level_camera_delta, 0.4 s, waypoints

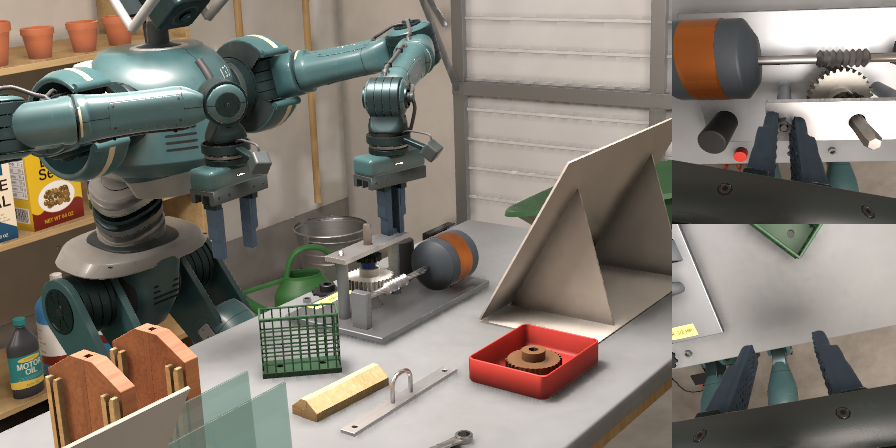R -171 462 1541, 1 100 0, -62 1 -78, 52. L 62 499 1722, 0 100 1, -80 1 -59, 12. Base. Camera 625, -2 27 96, 100 6 0

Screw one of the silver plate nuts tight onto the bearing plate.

R500500500 L500501500500601500488
